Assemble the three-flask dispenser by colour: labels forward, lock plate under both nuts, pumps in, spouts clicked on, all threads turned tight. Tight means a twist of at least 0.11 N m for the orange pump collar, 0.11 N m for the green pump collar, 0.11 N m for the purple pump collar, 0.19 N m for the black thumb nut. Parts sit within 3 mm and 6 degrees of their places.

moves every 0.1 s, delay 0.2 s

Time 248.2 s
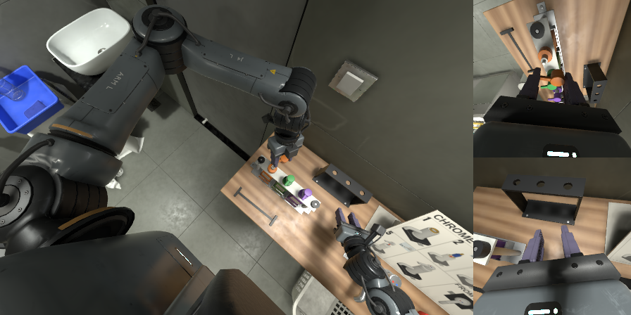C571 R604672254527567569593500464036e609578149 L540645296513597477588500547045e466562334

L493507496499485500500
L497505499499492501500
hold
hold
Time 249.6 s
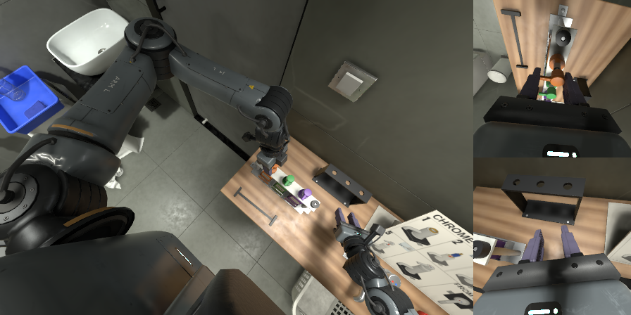C571 R597676254527567569593500464036e601581149 L529656293519597483568499573045e451572337

L500505500
L500504500
L500503500
hold
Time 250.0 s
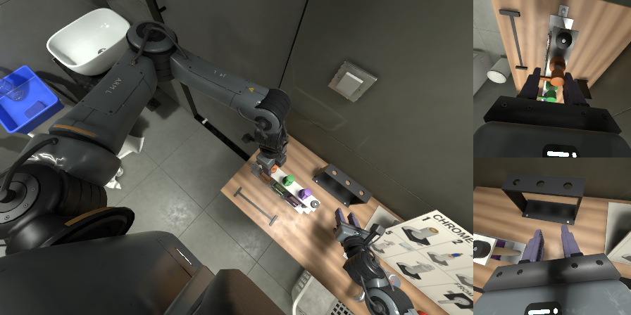C571 R597676254527567569593500464036e601581149 L529658293520597483568499574045e451574337

hold
L500504500
L500506500
L500507500
L499509499
L499511499
L499512499
L499514499
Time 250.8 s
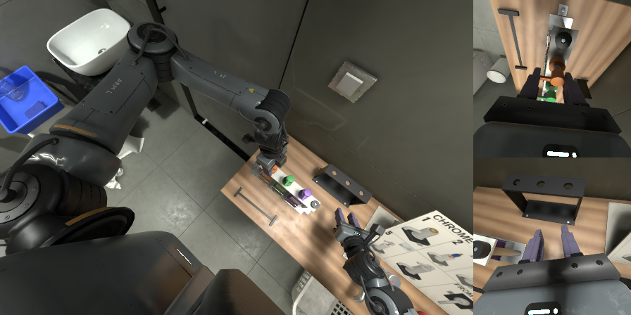C571 R597676254527567569593500464036e601581149 L529658293520596483568499573045e451574337

L499515499
hold
hold
L500515499
hold
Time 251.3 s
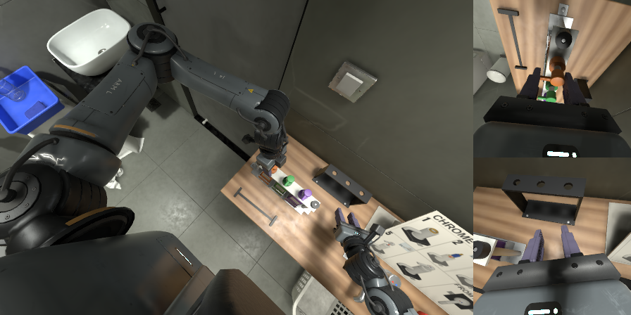C571 R597676254527567569593500464036e601582149 L529659293520596483568499573045e451575337

L499514499
L499512499
L499509499
L499507499
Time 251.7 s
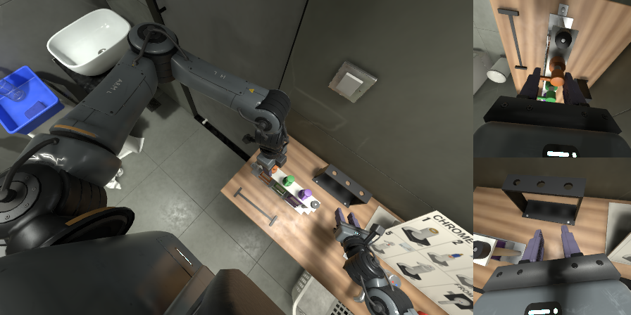C571 R597676254527567569593500464036e601582149 L529659293520596483568499573045e451575337

L499504500
L499501500
L499499500
L500498500
hold
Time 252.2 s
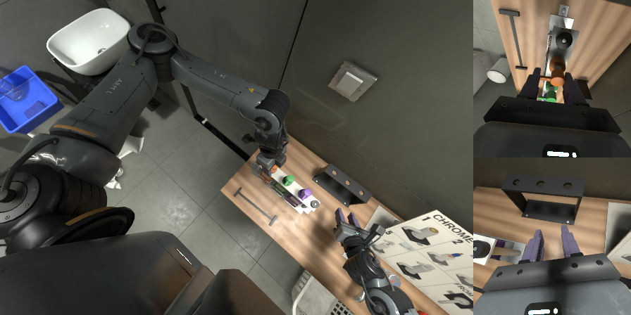C571 R597676254527567569593500464036e601581149 L529658293520597483568499574045e451574337

R500500500
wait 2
L500500501
L500501501500500500511
L500501500
hold
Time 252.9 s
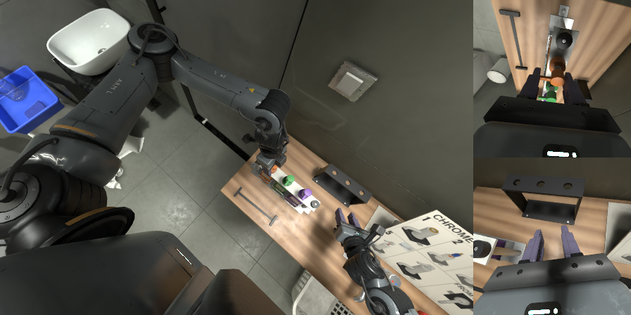C571 R597676254527567569593500464036e601581149 L529658293520597483568499574045e451574337

hold
hold
hold
hold
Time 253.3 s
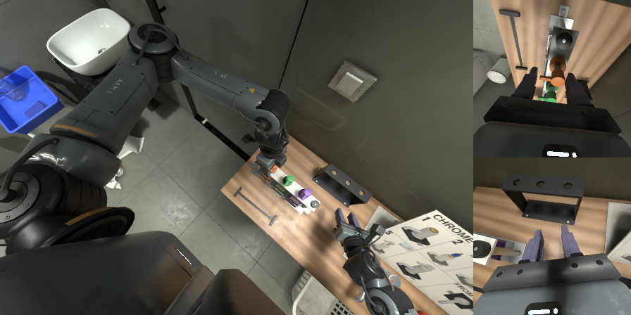C571 R597676254527567569593500464036e601581149 L529659293519597483568499574056e452575337

hold
L499494501
L498488503501501500500
L494482508505506499500
L489481514510513499500
L486487521515521498500e494478503
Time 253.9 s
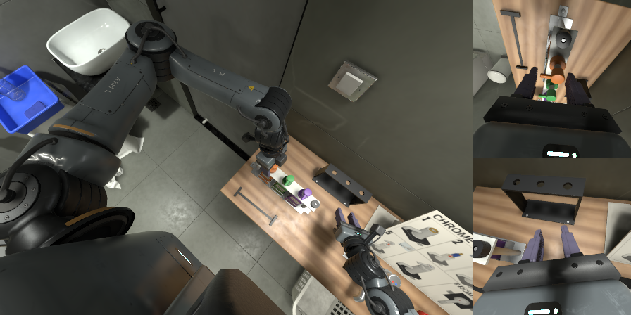C571 R597676254527567569593500464036e601581149 L528655294519597484569498572056e450571337

R500500500500500500540 L484495526519526498538
R500500500500500500540 L483499528521528498500
R500500500500500500540 L484499527522529498500
R500500500500500500540 L484500527522529498500
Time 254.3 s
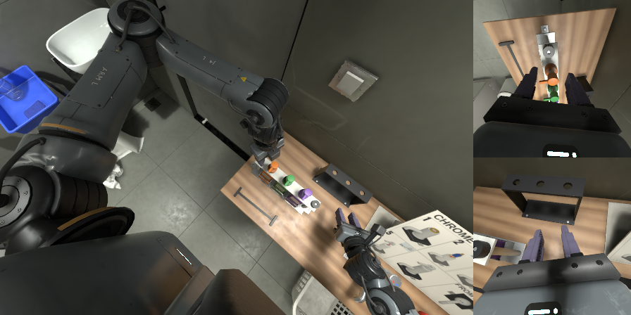C571 R604672254527567569593500464036e609578149 L529646302520598499586483549056e454561337

R500500500500500500540 L485500527522528498500
R499500500500500500528 L485499527522528497500
L485499526522528497500e463500502
L485499525521528498500e457501501
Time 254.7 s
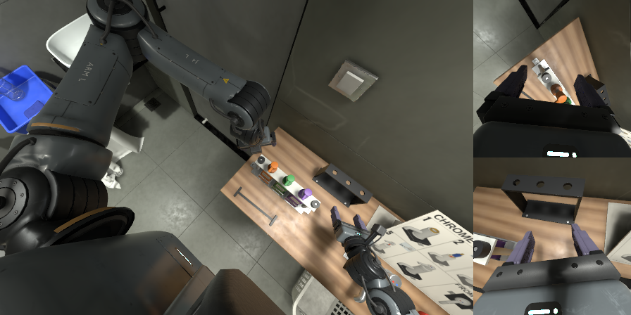C571 R604672254527567569593500464076e609578149 L522646314527594521596472500094e446558339

L487499524520528498500e449502498
L488499522519526498500e445505494
L489498519518524498500
L489498518517522498500
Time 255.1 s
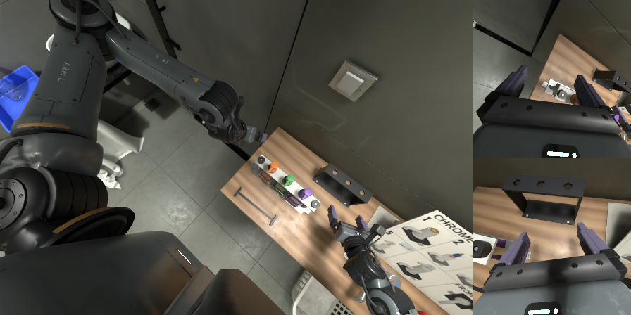C571 R604672254527567569593500464094e609578149 L516646325543583534585476452094e427559339

L489498518517522498500
L490499516515521498500
L493499512512516498500
R501500500 L496498508508510498500
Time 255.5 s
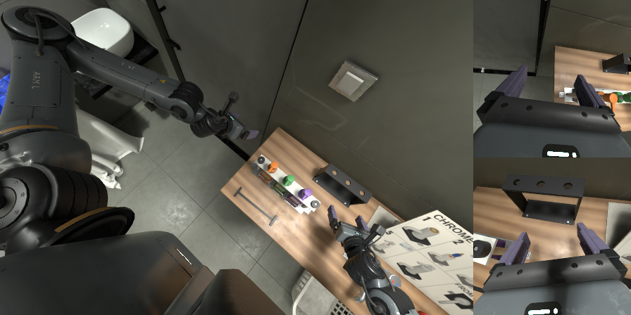C571 R604672254527567569593500464094e609578149 L511645333557573538563491422094e404563333

L499499504503505499500
hold
hold
hold
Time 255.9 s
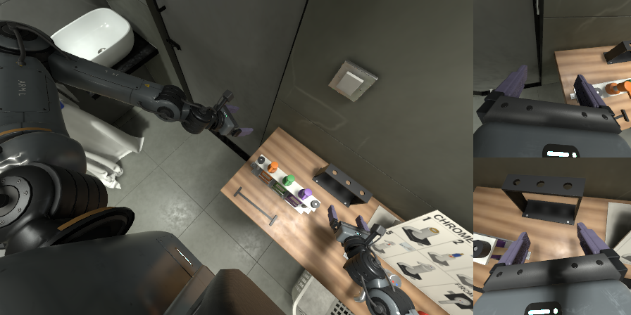C571 R604672254527567569593500464094e609578149 L509645337565567536549500413094e395565328

hold
hold
hold
hold
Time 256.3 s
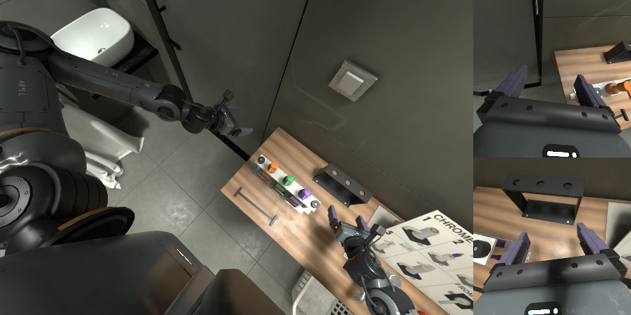C571 R604672254527567569593500464094e609578149 L509645337565567536549500413094e395565328

hold
hold
hold
hold
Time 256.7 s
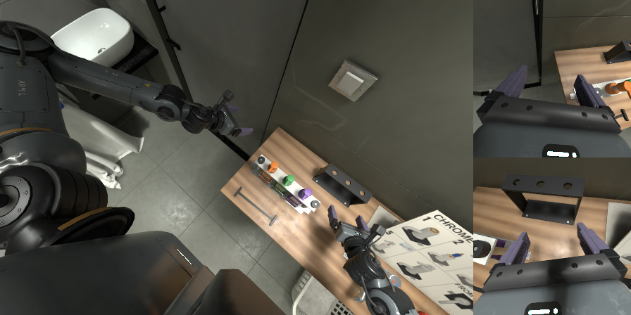C571 R604672254527567569593500464094e609578149 L509645337565567536549500413094e395565328

done
